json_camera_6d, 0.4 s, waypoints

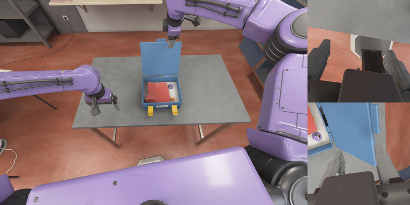R 83 -312 606, -1 15 99, -3 -99 15, 52. L -223 25 579, 0 50 86, 100 -3 2, 94. Base. Head -10 60. Camera 676, 0 -50 -87
{"right": {"position": [0.083, -0.312, 0.606], "rotation": [-1.000, 0.028, -0.011, -0.029, -0.988, 0.151], "gripper": 0.052}, "left": {"position": [-0.223, 0.025, 0.579], "rotation": [-0.030, -0.864, 0.502, 1.000, -0.025, 0.015], "gripper": 0.094}, "base": [0.000, 0.000, 0.000], "head": [-0.174, 1.047]}

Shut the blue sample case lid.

{"right": {"position": [0.042, -0.337, 0.655], "rotation": [-0.999, 0.028, -0.016, -0.030, -0.987, 0.156], "gripper": 0.052}, "left": {"position": [-0.223, 0.025, 0.579], "rotation": [-0.029, -0.865, 0.500, 1.000, -0.026, 0.013], "gripper": 0.094}, "base": [0.000, 0.000, 0.000], "head": [-0.173, 1.046]}
